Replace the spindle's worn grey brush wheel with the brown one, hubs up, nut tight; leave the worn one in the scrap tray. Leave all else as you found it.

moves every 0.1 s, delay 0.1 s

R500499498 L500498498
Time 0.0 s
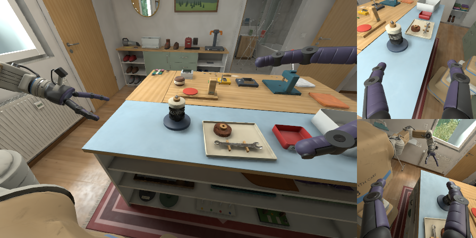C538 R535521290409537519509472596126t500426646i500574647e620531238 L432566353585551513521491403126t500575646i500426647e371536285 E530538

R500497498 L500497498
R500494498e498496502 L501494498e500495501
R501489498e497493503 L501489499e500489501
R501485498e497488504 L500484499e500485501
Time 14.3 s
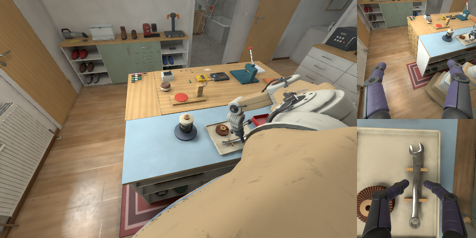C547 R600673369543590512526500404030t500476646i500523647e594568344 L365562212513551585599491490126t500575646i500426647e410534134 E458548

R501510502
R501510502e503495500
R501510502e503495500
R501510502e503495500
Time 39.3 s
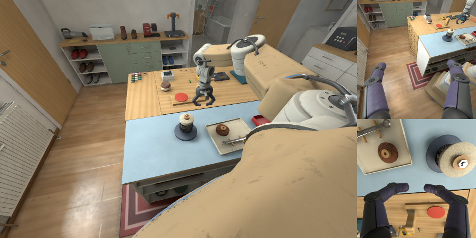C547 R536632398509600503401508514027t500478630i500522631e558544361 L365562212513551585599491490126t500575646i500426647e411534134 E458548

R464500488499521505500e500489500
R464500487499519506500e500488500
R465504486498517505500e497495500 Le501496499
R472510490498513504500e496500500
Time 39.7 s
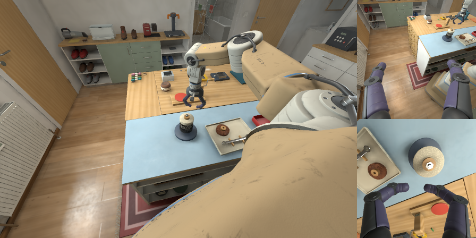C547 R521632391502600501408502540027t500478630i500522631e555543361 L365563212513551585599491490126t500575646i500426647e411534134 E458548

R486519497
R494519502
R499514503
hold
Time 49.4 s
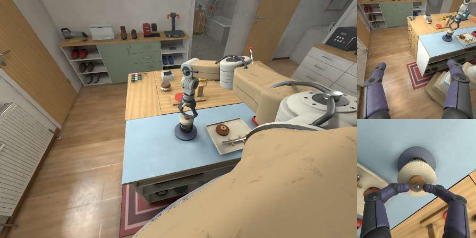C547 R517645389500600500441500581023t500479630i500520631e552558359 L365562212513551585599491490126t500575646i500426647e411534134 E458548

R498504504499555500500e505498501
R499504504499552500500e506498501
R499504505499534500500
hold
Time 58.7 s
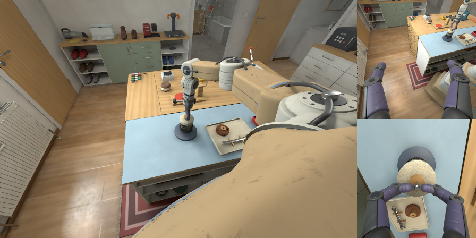C547 R517645389499600500496500600015t500484630i500516631e552559358 L365562212513551585599491490126t500575646i500426647e411534134 E458548

Rt500500499i500495498
Rt500502498i500492496
Rt500504497i500490495
R498503504499497499500
R498503503499478499500t500505498i500491495
R498503503500458500500
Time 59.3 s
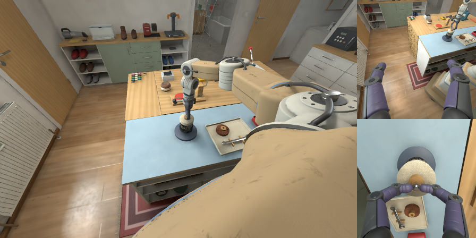C547 R517645389500600500476500597012t500485629i500514630e552558358 L365562212513551585599491490126t500575646i500426647e411534134 E458548

R499503503500446500500
R499503504499444500500i500490495
R499504504499444500500
R499504504499444500500
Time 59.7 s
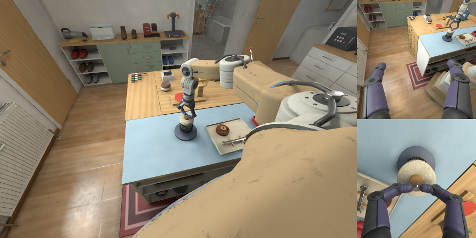C547 R517645389500600500414499551012t500485629i500514630e552557359 L365562212513551585599491490126t500575646i500426647e411534134 E458548

R499504504499443500500e503487502
R499504503499443500500
R499504503500444500500
R499504504500445500500
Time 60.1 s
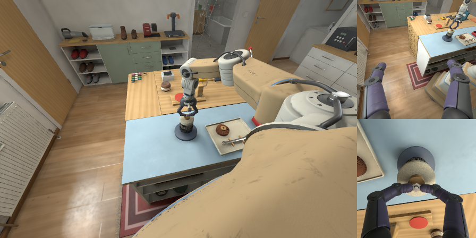C547 R517645389499600500404499472012t500485629i500514630e552553359 L365562212513551585599491490126t500575646i500426647e411534134 E458548

R499504504499444500500
R499503504499445500500
R499503504500443500500
R499503504500443500500
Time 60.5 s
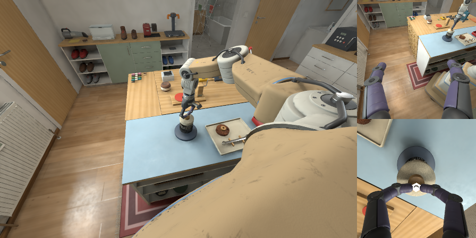C547 R517645389499600500445500416011t500485629i500513630e551551360 L365562212513551585599491490126t500575646i500426647e411534134 E458548

R499504504500445500500e500483502
R499504504500445500500
R499503504500444500500
R499503504499445500500e501490501
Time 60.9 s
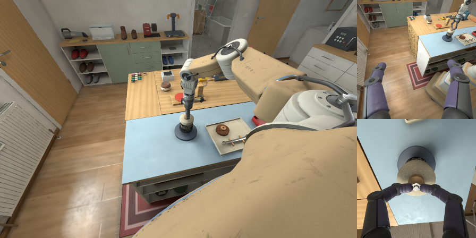C547 R517645389499600500522500402011t500485629i500513630e550547360 L365562212513551585599491490126t500575646i500426647e411534134 E458548

R499504504499444500500e501493501
R499504504500445500500e504494501
R499504504500445500500e503492501
R499503504500444500500e503492502
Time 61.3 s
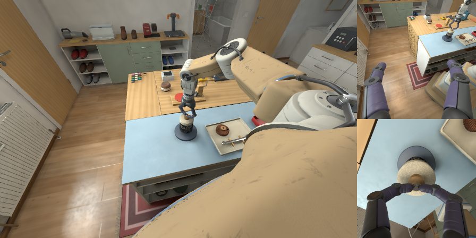C547 R517645389500600500590500456011t500485629i500513630e550547360 L365562212513551585599491490126t500575646i500426647e410534134 E458548

R499503504500444500500e504492501
R499504504499444500500e502492500
R499504503499445500500e502492501
R498504503500448500500e502491502
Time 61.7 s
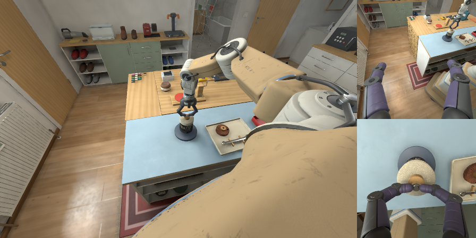C547 R517645389500600500594500535011t500485629i500513630e550547360 L365562212513551585599491490126t500575646i500426647e411534134 E458548

R499504503500466500500e503491502
hold
hold
hold
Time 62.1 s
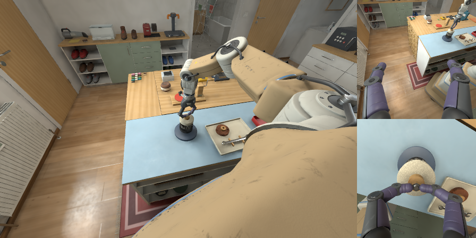C547 R517645389500600500585500553012t500485629i500514630e550547360 L365562212513551585599491490126t500575646i500426647e410534134 E458548

R498504503499500500500t500502499i500495498
Rt500499500i500499500
Rt500498500i500502500
R499504503499504500500t500496500i500504499
R499504504499523499500t500495500i500504499
R499503504499544499500t500497500i500503500
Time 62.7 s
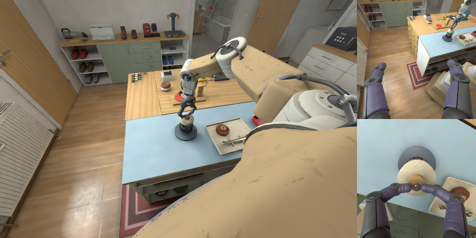C547 R517645389500600500591501542020t500481629i500517630e550547360 L365562212513551585599491490126t500575646i500426647e411534134 E458548

R499503504500554499500i500502500
R500503504500557500500
R500504504499556500500i500501500
R500504505499556500500t500500501
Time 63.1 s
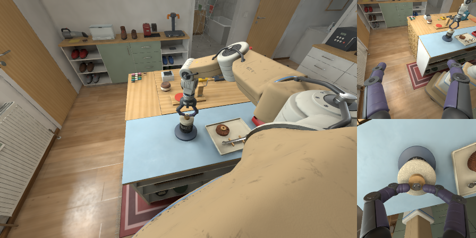C547 R517645389499600500590501456023t500480629i500520630e551551360 L365562212513551585599491490126t500575646i500426647e411534134 E458548

R499504504499555499500
R498504504499556499500
R498503504499556499500
R498503504499556500500
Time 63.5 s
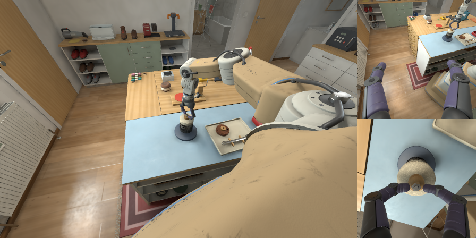C547 R517645389500600500541500409023t500480630i500520630e552554360 L365562212513551585599491490126t500575646i500426647e411534134 E458548

R499504504499557500500
R499504504499556500500
R499504504499555499500
R499503505499555499500e503499500
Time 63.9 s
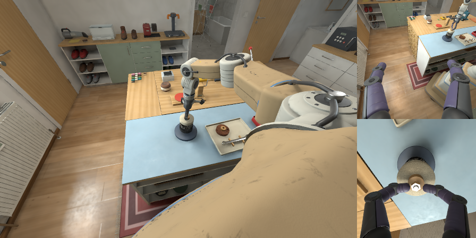C547 R517645389500600500461500408023t500480630i500520630e552557359 L365562212513551585599491490126t500575646i500426647e411534134 E458548

R498504504499555500500
R498504504499555500500
R499504504499556500500e504498502
R498503505499557500500e503496502
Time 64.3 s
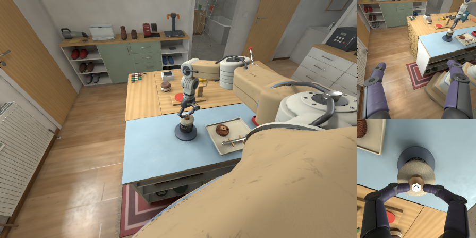C547 R517645389500600500407500464023t500480630i500520630e552558359 L365562212513551585599491490126t500575646i500426647e411534134 E458548

R498503504499556500500e504495502
R499504504499556500500e504497502
R499504504499556500500e505499501
R499504504499557500500e503498502
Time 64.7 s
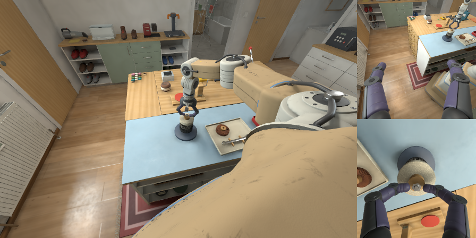C547 R517645389499600500409499541023t500480630i500520630e553557359 L365562212513551585599491490126t500575646i500426647e411534134 E458548

R499504505499557499500e503497500
R498504505499555500500e502496502
R498504504499555500500e505498501
R498503504499553500500e506500500
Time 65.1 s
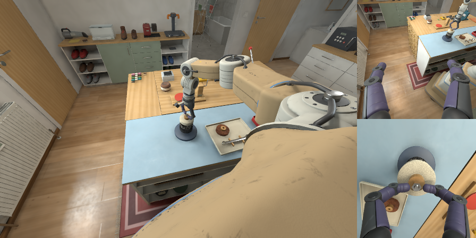C547 R517645389500600500476500597023t500480630i500520630e552557359 L365562212513551585599491490126t500575646i500426647e411534134 E458548

R499503504499535500500
hold
hold
hold
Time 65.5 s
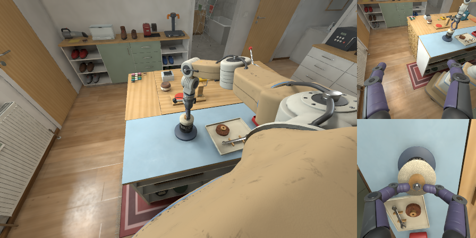C547 R517644389499600500497500600023t500480630i500520630e553558359 L365562212513551585599491490126t500575646i500426647e411534134 E458548

Rt500505500i500495500
hold
Rt500504500i500495500
Rt500503500i500495500
Rt500503500i500501500
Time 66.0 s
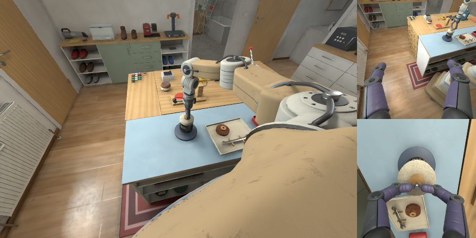C547 R517644389499600500496500600013t500485630i500515631e553558359 L365562212513551585599491490126t500575646i500426647e411534134 E458548

Rt500499499i500499499
Rt500500498i500495497
Rt500502498i500491496
Rt500504498i500490496
Rt500502499i500495498
R498504504499488500500
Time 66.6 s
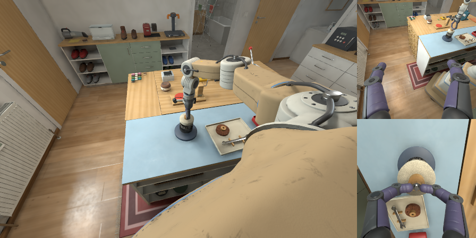C547 R517644389499600500496500600012t500485629i500514630e553558359 L365562212513551585599491490126t500575646i500426647e411534134 E458548

R498504504499467500500
R498504504500451500500
R499505504500445500500
R499504504499443500500
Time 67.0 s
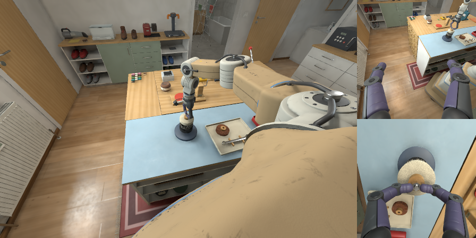C547 R517644389499600500449499586012t500485629i500514630e553556359 L365562212513551585599491490126t500575646i500426647e410534134 E458548

R499504504499443499500
R499504503500443499500t500503499i500494497
R499504503500444500500e504487503
R499504504499444500500i500493497
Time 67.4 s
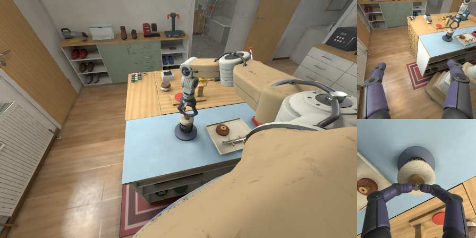C547 R517644389500600501401500513012t500485629i500514630e552554359 L365562212513551585599491490126t500575646i500426647e411534134 E458548

R499504504499443500500t500504499i500492497
R499505504499444500500i500491496
R499505504500443500500
R499505504500444500500t500505498
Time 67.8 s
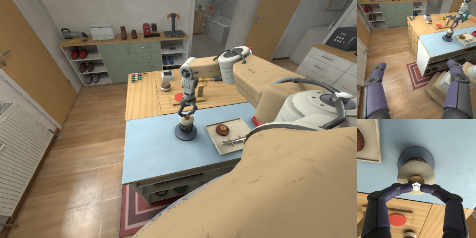C547 R517644390499600500417499445011t500485629i500513630e551551360 L365562212513551585599491490126t500575646i500426647e411534134 E458548

R499505504499445500500
R499505504499444499500
R499505504500444500500e500483502
R499505504500445500500e501484501
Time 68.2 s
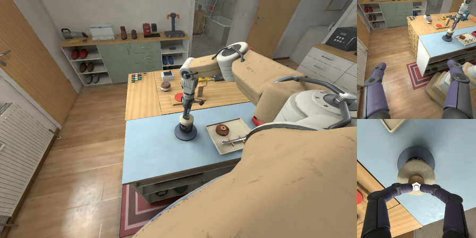C547 R517644389500600500481500402011t500485629i500513630e550548360 L365562212513551585599491490126t500575646i500426647e410534134 E458548

R499505504500444500500e501488502
R499505504500444500500e503491501
R499504504499444500500e503493500
R499504504499443500500e503494500
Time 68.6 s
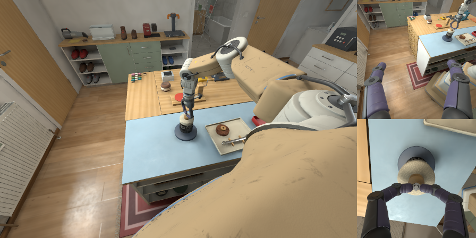C547 R517644390500600500566500425011t500485629i500513630e550547360 L365562212513551585599491490126t500575646i500426647e410534134 E458548

R499505504500444500500e503494502
R499505503500445500500e504493501
R499505503500444500500e504493501
R499505503499444500500e502493501
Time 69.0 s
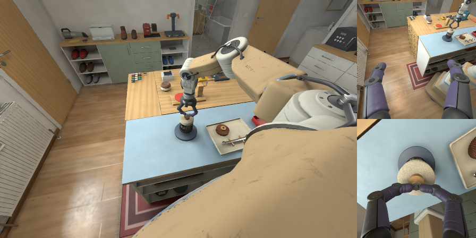C547 R517644389500600500599500486011t500485629i500513630e550547360 L365562212513551585599491490126t500575646i500426647e410534134 E458548

R499505503499444500500e501491501
R499505503499457500500e501490500
R499505503500478500500
hold
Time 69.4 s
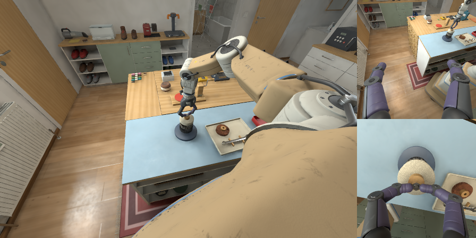C547 R517644389500600500586500551011t500485629i500514630e550546360 L365562212513551585599491490126t500575646i500426647e411534134 E458548

hold
R499503504
hold
R499504504500500500500
hold
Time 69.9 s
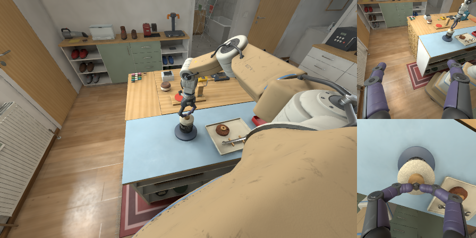C547 R517644390500600501584500554011t500485629i500513630e550546360 L365562212513551585599491490126t500575646i500426647e411534134 E458548

R499503504
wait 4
R499505503499500500500t500502499i500496498
Rt500499500i500501500
Rt500497500i500502500
R499505503499505500500t500495500i500505500
R498505503499523500500t500495500i500507500
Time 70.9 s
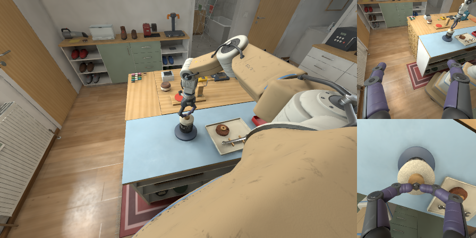C547 R517644389499600500586500552016t500482630i500515630e550546360 L365562212513551585599491490126t500575646i500426647e411534134 E458548

R499505504499543500500
R499504504499553499500i500503500
R499504504499556499500
R499504504499556500500t500500501
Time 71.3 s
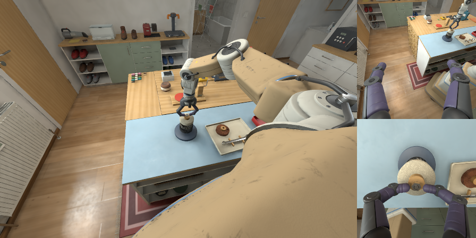C547 R517644389500600500600500496024t500479629i500520630e550549360 L365562212513551585599491490126t500575646i500426647e411534134 E458548

R499504504499557500500
R499504504499556499500
R499504504499555499500
R499504504499556500500
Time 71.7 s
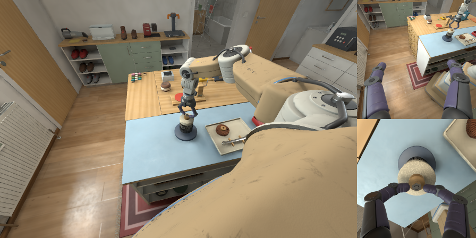C547 R517645389500600500558500418024t500479630i500520630e551553360 L365562212513551585599491490126t500575646i500426647e411534134 E458548

R499505504499556500500
R498504504499556499500
R498504504499556499500e503500500
R498504504499556500500e505498501
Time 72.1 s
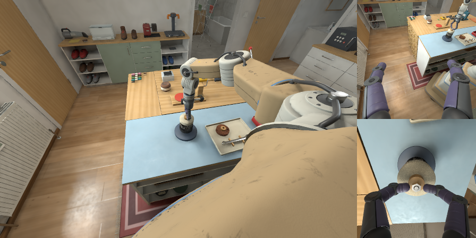C547 R517645389500600500481500402024t500479630i500520630e552555359 L365562212513551585599491490126t500575646i500426647e410534134 E458548

R499505504499556500500e506501500
R499505504499556500500
R499504504499556499500
R498504505499556499500
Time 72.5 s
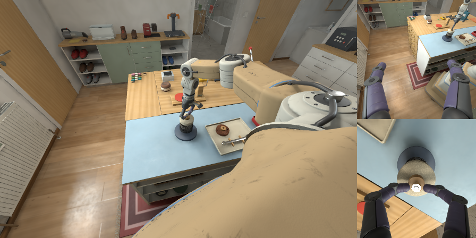C547 R517645389500600500416500446024t500479630i500520630e552558359 L365562212513551585599491490126t500575646i500426647e411534134 E458548

R498505504499556500500e504499501
R498504504499556500500e506496501
R499504504499555500500e506498501
R499504505499556500500e505497501
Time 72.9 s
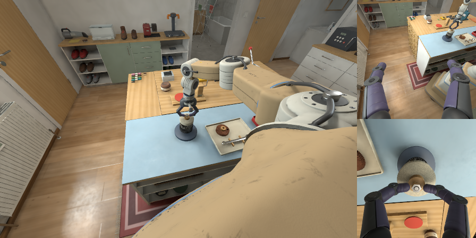C547 R517645389500600500401500513024t500479630i500520630e552558359 L365562212513551585599491490126t500575646i500426647e411534134 E458548

R499504505499557500500e505496501
R498504504499557500500e505497501
R498505504499557500500e504500501
R498505504499556500500e505502500
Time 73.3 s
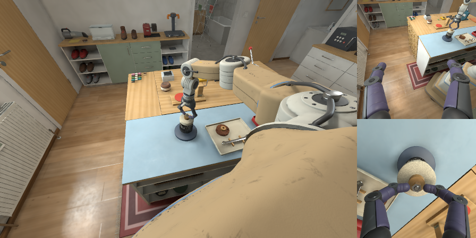C547 R517645389499600500441500581024t500479630i500520630e552558359 L365562212513551585599491490126t500575646i500426647e411534134 E458548

R498504505499552500500e504502500
R499504505499534499500
hold
R498504504499502500500
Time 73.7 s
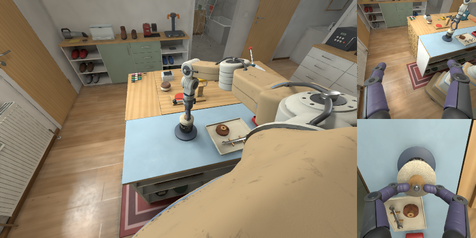C547 R517646389500600500496500600024t500479630i500520630e552559358 L365562212513551585599491490126t500575646i500426647e411534134 E458548

hold
hold
R499504505t500505500i500496501
hold
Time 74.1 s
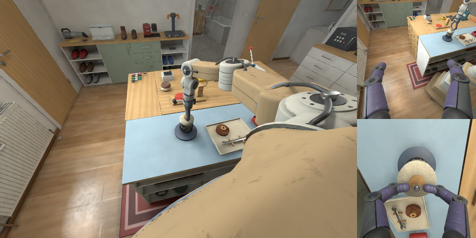C547 R517646389500600500497500600024t500480630i500520630e552559358 L365562212513551585599491490126t500575646i500426647e411534134 E458548

Ri500495500
Rt500503500i500495500
Rt500503500i500495500
Rt500499499i500499499
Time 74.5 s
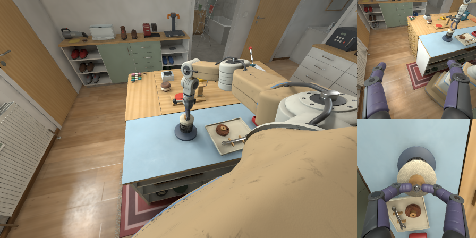C547 R517646389500600500497500600015t500484630i500516631e552559358 L365562212513551585599491490126t500575646i500426647e411534134 E458548

Rt500500498i500496497
Rt500503497i500492495
R498504504499497500500t500505497i500491495
R498503504500478500500t500504498
R498503504500458500500t500505498i500491496e505488503
R498503504499447500500e502487503
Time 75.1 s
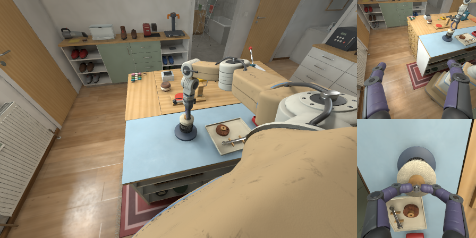C547 R517646389499600501468499595012t500485629i500514630e552558358 L365562212513551585599491490126t500575646i500426647e411534134 E458548

R498503503499445500500i500491496e503487503
R499503504499445500500
R499503504500446500500
R499503504500446500500
